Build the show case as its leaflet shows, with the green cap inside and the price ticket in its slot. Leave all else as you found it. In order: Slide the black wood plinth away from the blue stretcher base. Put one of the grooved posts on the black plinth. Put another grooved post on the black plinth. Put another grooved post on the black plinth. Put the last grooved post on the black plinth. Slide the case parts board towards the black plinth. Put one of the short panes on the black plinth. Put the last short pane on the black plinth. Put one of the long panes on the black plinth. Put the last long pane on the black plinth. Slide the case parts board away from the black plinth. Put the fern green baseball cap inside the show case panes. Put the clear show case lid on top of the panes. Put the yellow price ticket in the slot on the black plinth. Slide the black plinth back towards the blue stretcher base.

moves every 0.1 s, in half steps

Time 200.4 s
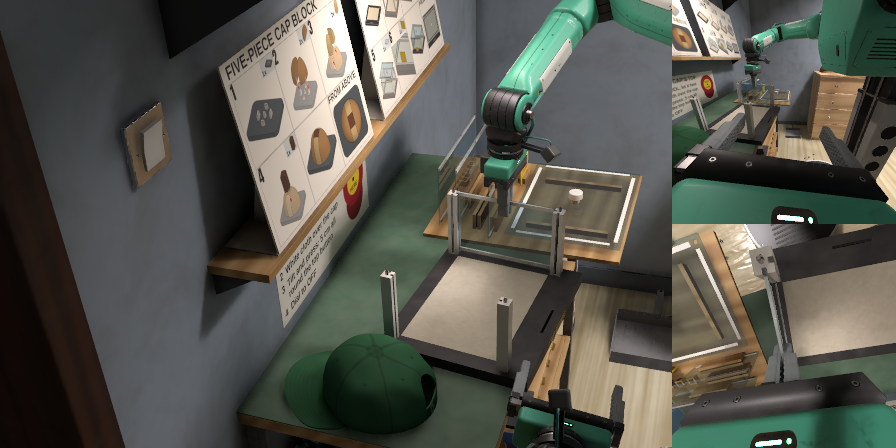C531 R563720606500600500453500412002e620635674 L562700466532506595593515468110e592632369

R502514500502500500516e492500498
hold
R502502500
hold
hold
hold
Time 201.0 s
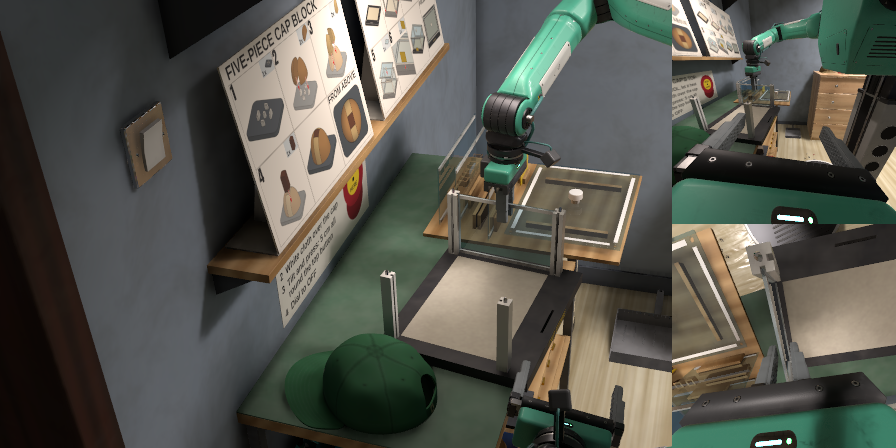C531 R563722606500600501453501412018e619636673 L562700466532506595593514468110e592632369

R504482501
R504464501
R503452503
R504450507500504500500
R507450522500518500500
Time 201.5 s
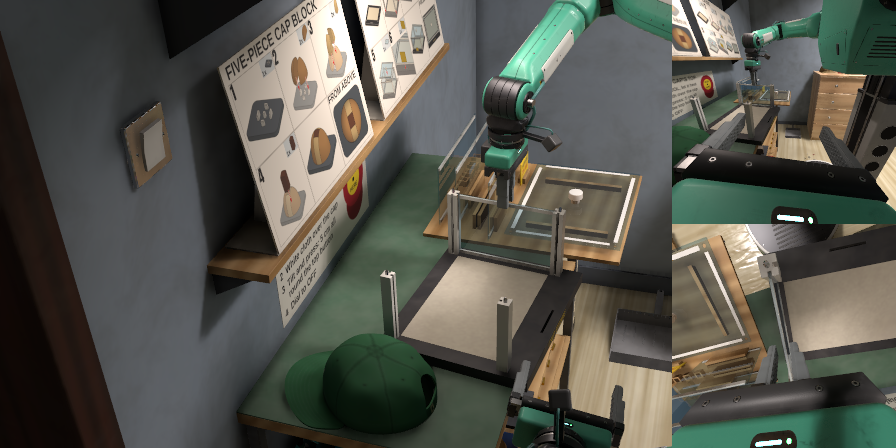C531 R564713606500600501452501412018e622632674 L562700466532506595593515468110e592632369

R508456541500532500500
R509462556500546500500
R510468562498556500500e555488518
R509478564498560500500e552492515
R510486562500562500500e550498514
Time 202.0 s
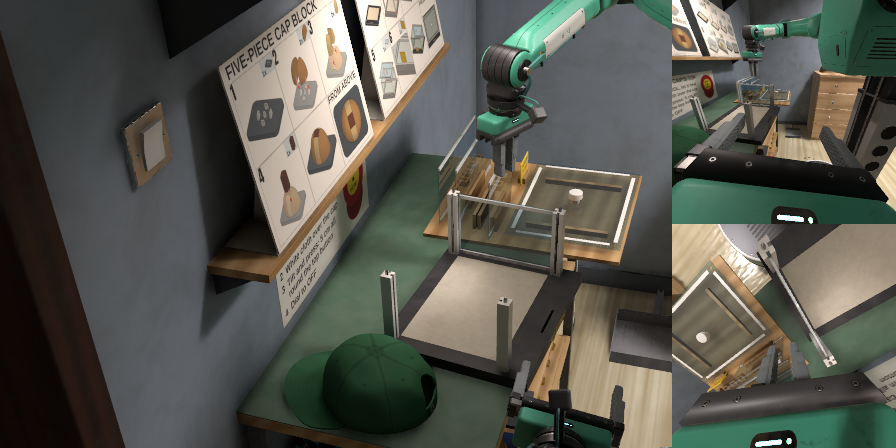C531 R565704621500600500419500441018e635629679 L562700467532506595593514468110e592632369

R510494560500562500500e543502510
R511500558500562500500
R509504558500562500500
R510508560500560500500
R509514564500560500500
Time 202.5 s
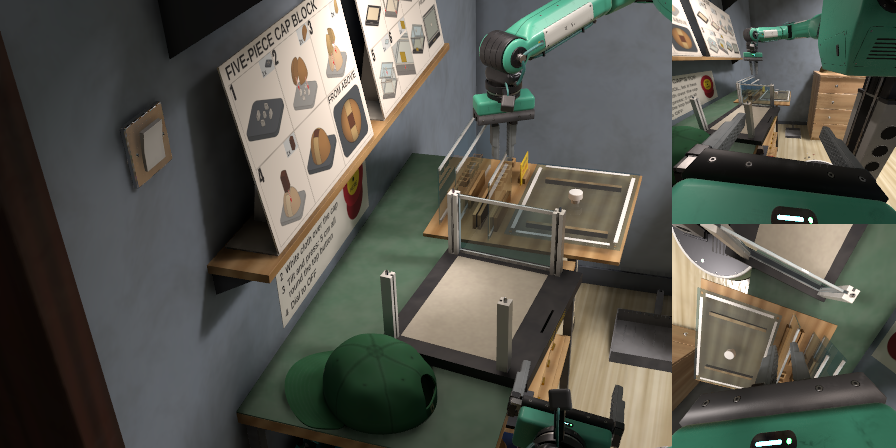C531 R567704637500600500400500495018e647631681 L562700467532506595593515468110e592632369

R511520564501560502500
R511528564501554502500
R510532562500544500500
R506532543500526500500e508504500
R505528524500510500500
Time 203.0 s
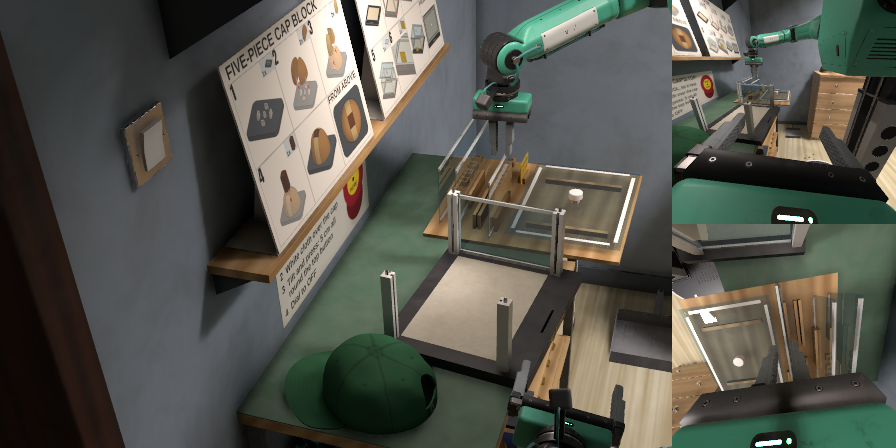C531 R569712652500600500407500538018e654634682 L562700467532506595593515468110e593632369

R502516511
R503510505
R502504500501500502500
hold
R502498499500500500500
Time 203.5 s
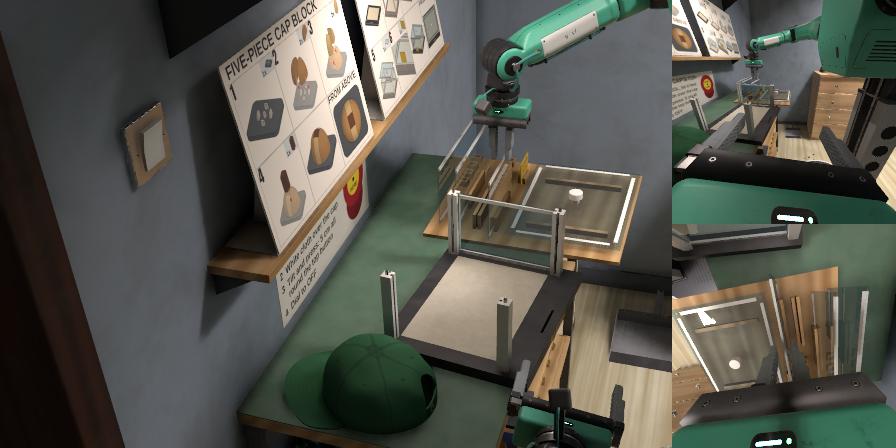C531 R569715654499600500408499539018e654634682 L562700467532506595593515468110e593633369

hold
hold
R502498500
R502500500
R502510500
R502522499
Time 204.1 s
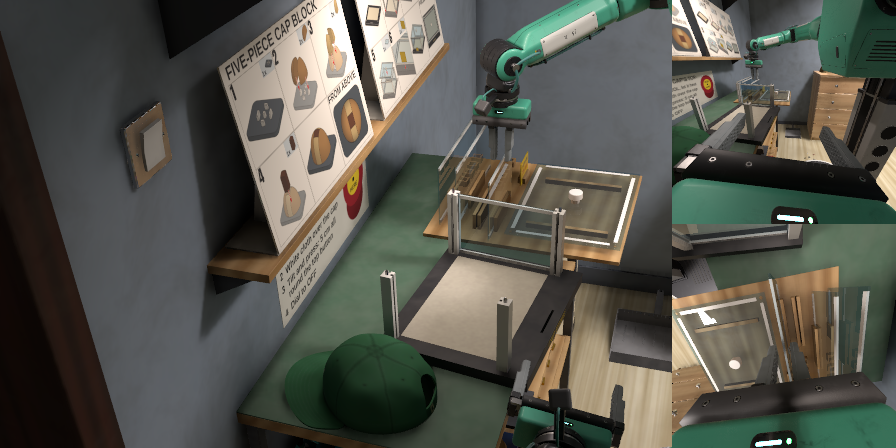C531 R569715654500600500408500539018e654635682 L562700467532506595593515468110e593633369

R502530500
R502530500
R502526500
R502520500
R502512500
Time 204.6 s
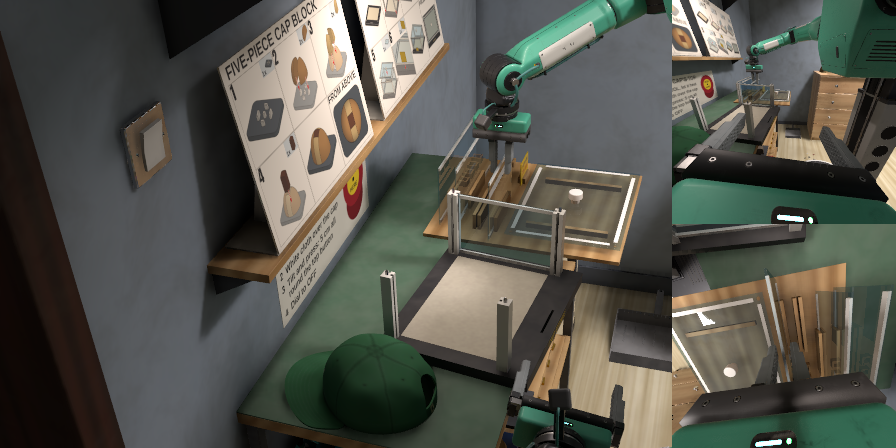C531 R569723654500600500408500539018e652637682 L562700467532506595593515468110e593633369

R502508499
hold
hold
R502498500500500500481
hold
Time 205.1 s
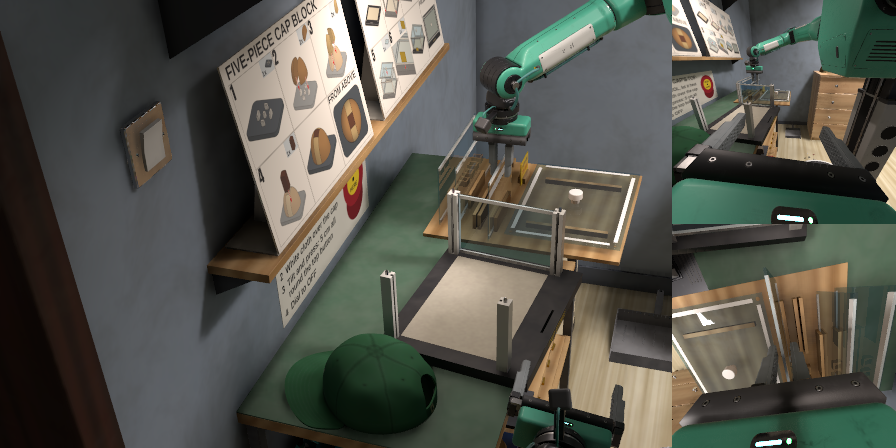C531 R569724654500600500408500539015e652637682 L562700467532506595593515468110e593633369

hold
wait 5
R500498498
hold
hold
hold
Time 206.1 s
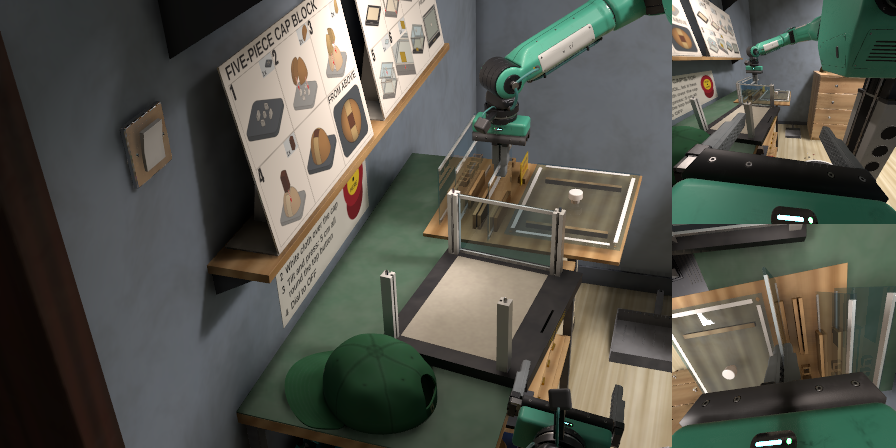C531 R569724654500600500408500539002e652637682 L562700467532506595593515468110e593633369

R502484500
R502468500
R502458499
R502456499
R502456499
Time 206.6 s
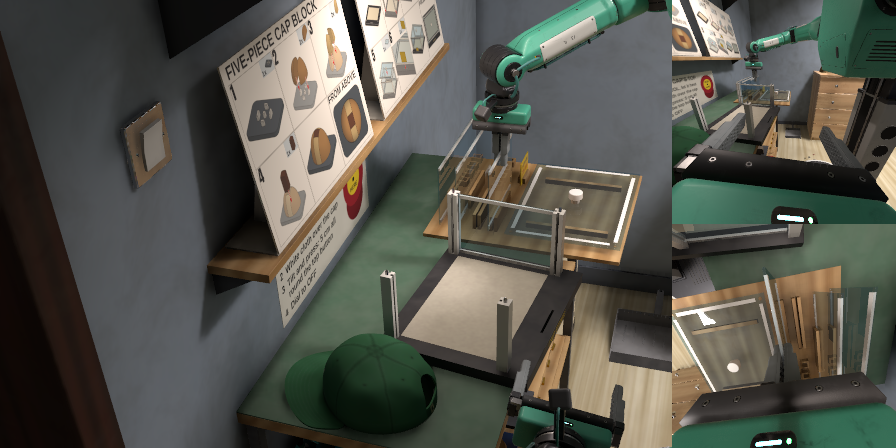C531 R569717654500600500408500539002e654636683 L562700467532506595593515468110e593633369

R503454497500498500500
R500442490500492500500e499478498
R496426481500488500500
R490406467500478500500
R486394449500470500500
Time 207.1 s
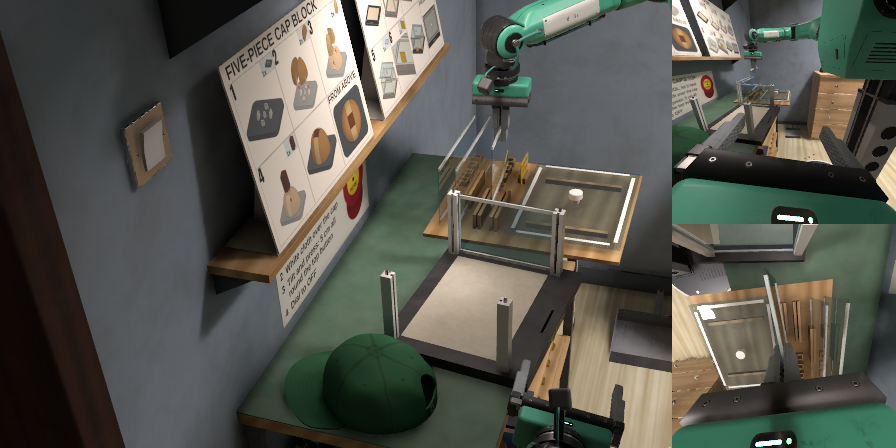C531 R568699649500600500404500529002e654630682 L562700467532506595593515468110e593633368

R481396434500464500500
R476408422500462500500
R469428408500458500500e426454482
R463448396500454500500
R460466387500452500500
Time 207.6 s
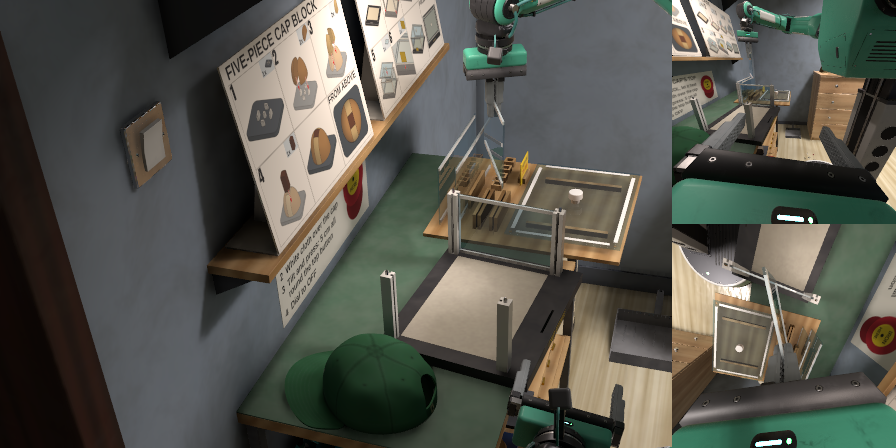C531 R560677627500600500400500492002e638620678 L562700467532506595593515468110e593633369

R459480381500450500500
R457486380500448500500e394474454
R457492380498448500500e394476445
R457490380498450501500e396482438
R458490378500450502500e398486430
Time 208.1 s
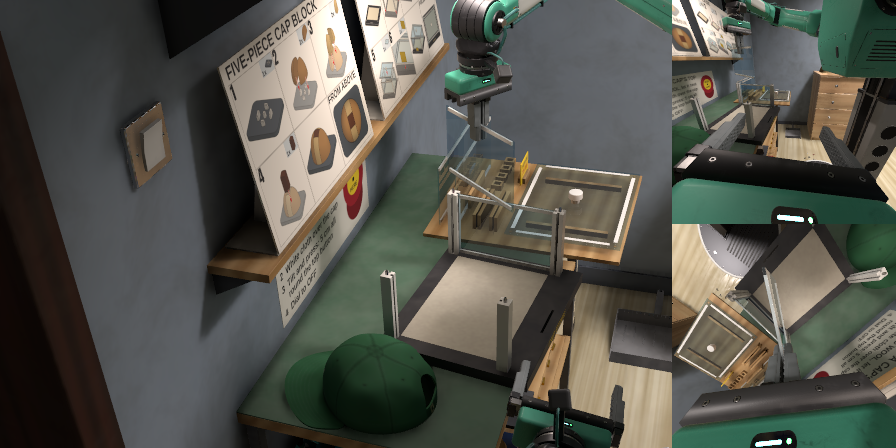C531 R549674598500600500413501451002e610613665 L562700466532506595593515468110e593633369

R457490380500452500500e400490422
R457490380500456500500e403494415
R457496380500460502500e411498410
R457506382500464502500e417504408
R459518389500470502500e426512408
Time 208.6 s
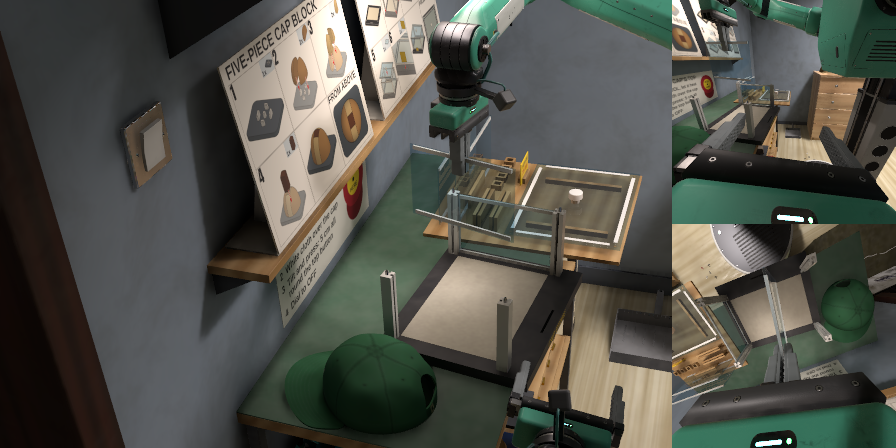C531 R536673562500600501443501418002e585612641 L562700466532506595593515468110e593633369

R463524400498476501500e437516413
R472526421498486501500
R480524446
R488522466500500502500
R492522475
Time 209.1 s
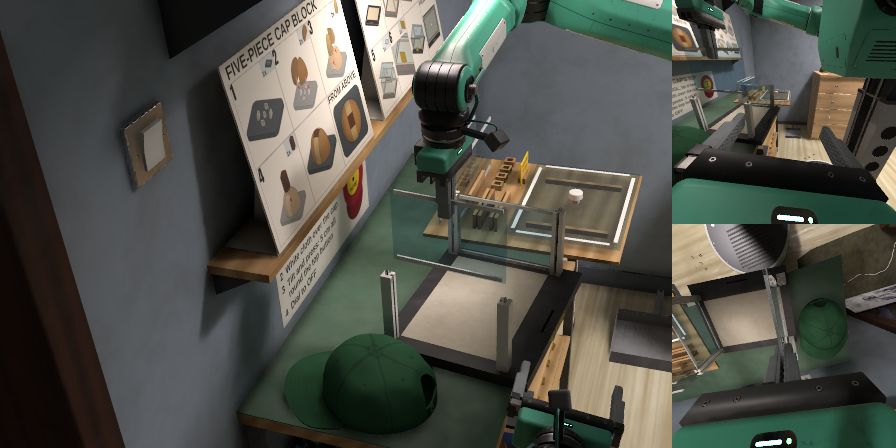C531 R529680542500600500453500412002e573615624 L562700466532506595593515468110e593633369

R496516485500500500500
R498508491
R500502498
hold
hold
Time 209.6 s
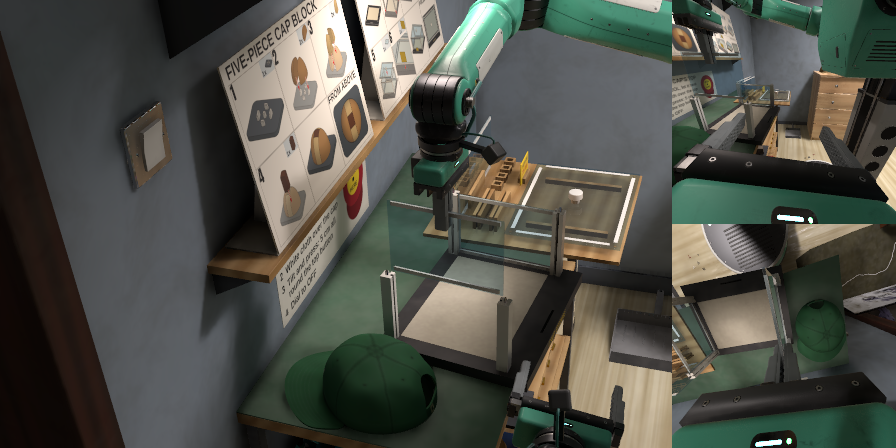C531 R528683539500600500453500412002e572617621 L562700466532506595593515468110e593633369

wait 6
R505498503
hold
hold
hold
R501498502
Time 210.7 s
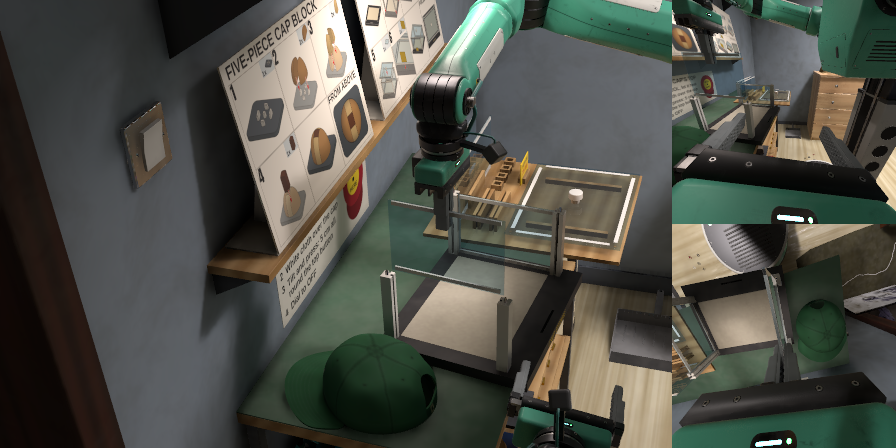C531 R528683540500600500453500412002e572617622 L562700466532506595593515468110e593633369

R501502504
R501506506498500500500
R501508504
R501508504
R501508502
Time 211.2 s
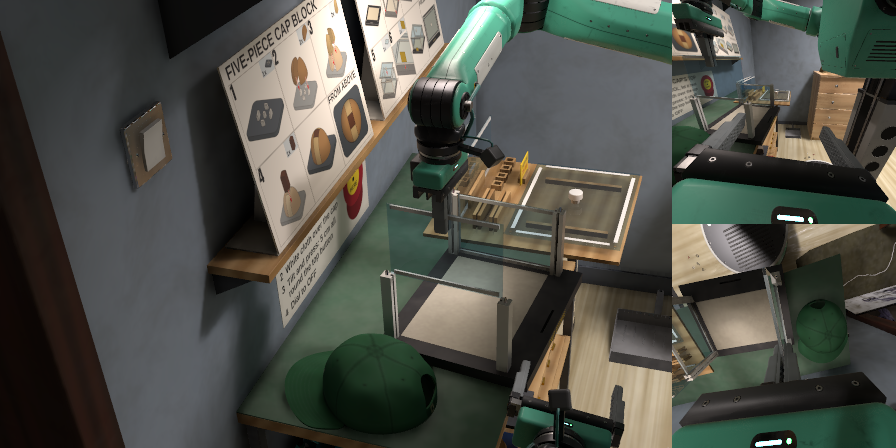C531 R527686540500600499453500412002e572619622 L562700466532506595593515468110e593633369

R502508500
R504508501
R503508503
R503506503
R502504500
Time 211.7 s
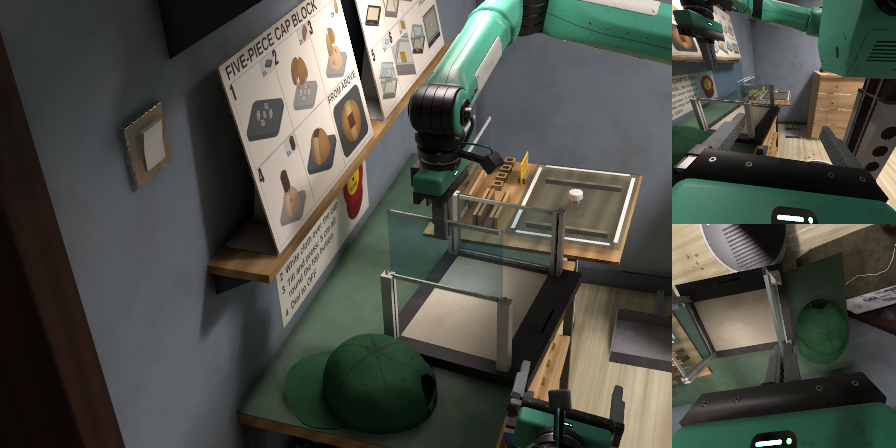C531 R527688541500600499453500412002e572620622 L562700466532506595593515468110e593633369

hold
hold
hold
R503516503
R503538503
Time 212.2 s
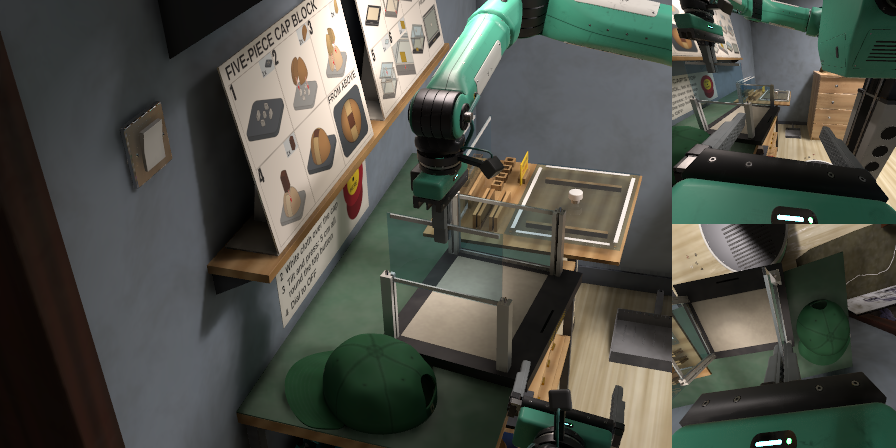C531 R527691540500600499453500412002e571621622 L562700466532506595593515468110e593633369

R503554503
R502562500
R502566500
R501566502
R504566501500500500500
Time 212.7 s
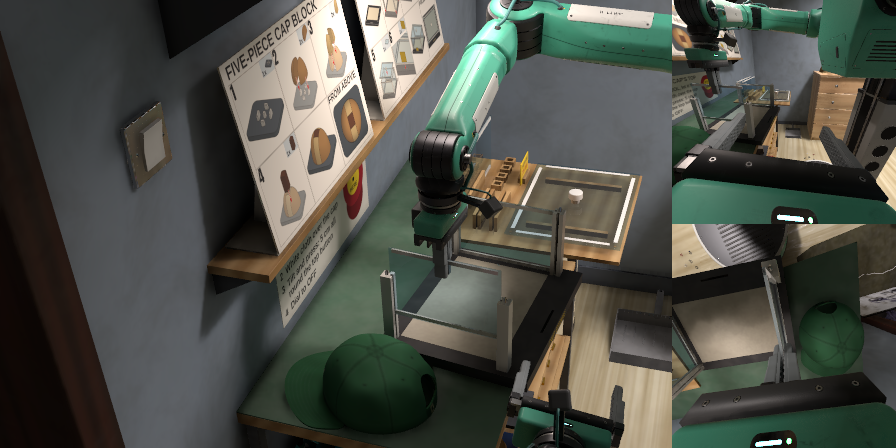C531 R527709541501600499453500412002e570631622 L562700466532506595593515468110e593633369

R504566501e493532488
R501556502
R501542502
R503526503
R504514501500500500516
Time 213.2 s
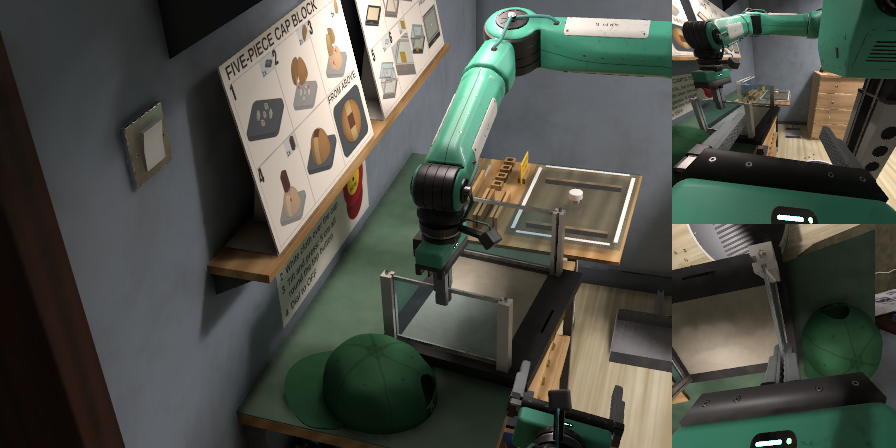C531 R527721540501600499453500412002e569638620 L562700466532506595593515468110e593633369

R504504501
hold
hold
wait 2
R504480501
R504462501
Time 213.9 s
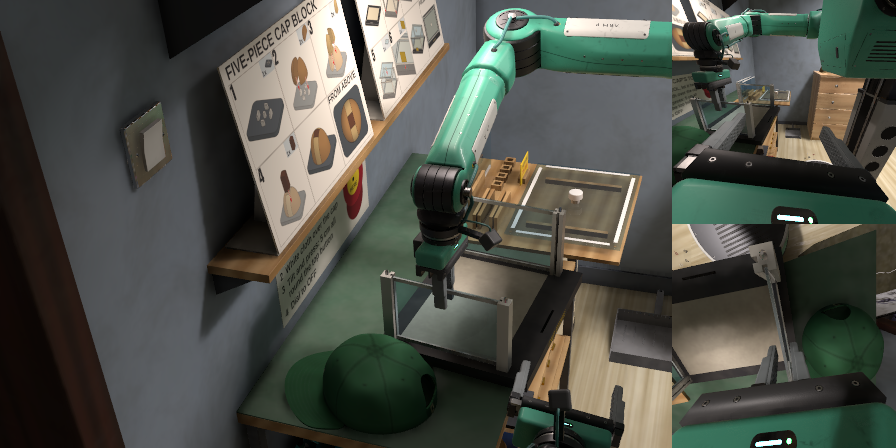C531 R527720540501600499453500412018e569637620 L562700466532506595593515468110e593633369

R504452507
R506452516
R509456539500506500500
R515462563500512500500
R518466593500520500500
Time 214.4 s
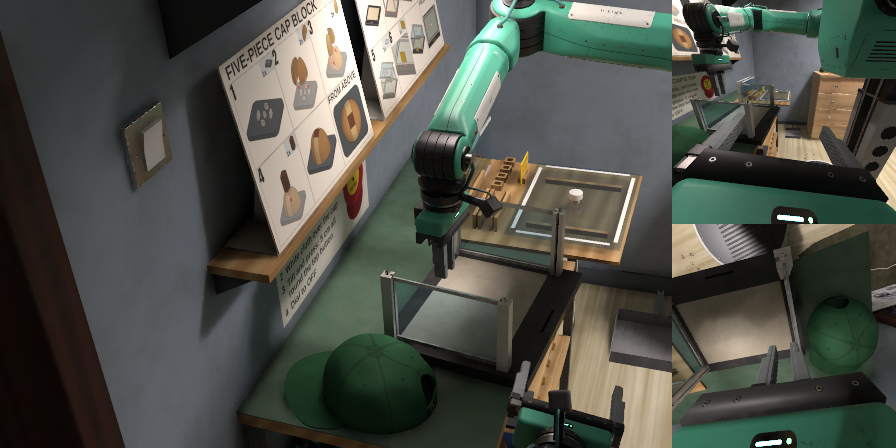C531 R529709548501600499449500414018e573630628 L562700466532505595593515468110e593633369

R520468612500528500500
R522472621500534500500e563476587
R524478623500538500500
R523486625500542500500
R523494627500544500500
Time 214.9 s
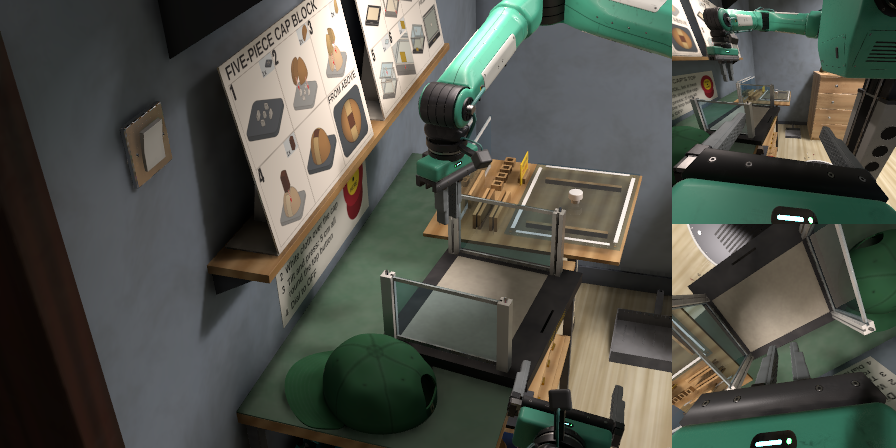C531 R534702580500600499424499435018e591626652 L562700466532505595594515468110e593633369

R523502627500546498500
R523504627502548499500e574500559
R523506625502550500500e576498553
R523504625500550500500e578500550
R523502627500550500500
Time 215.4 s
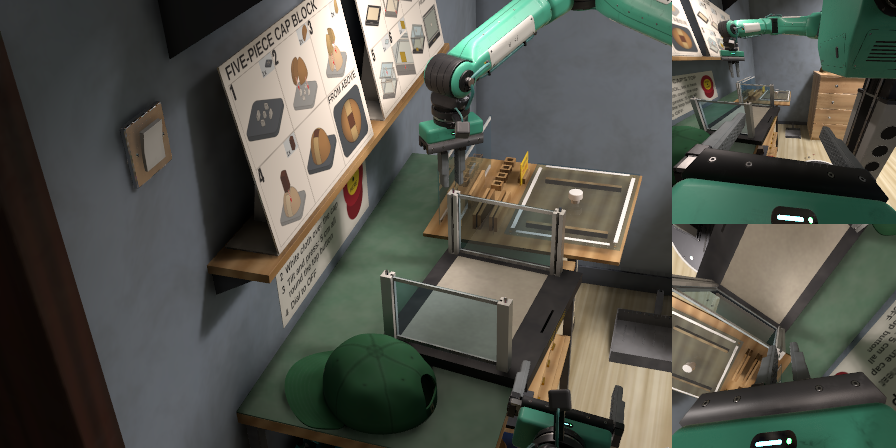C531 R539704614500600499403500474018e612626669 L562700466532506595594515468110e593633369

R523498627502548500500
R523498625502546500500
R523500625500544500500
R523504627500542500500e557504520
R523512625500538500500
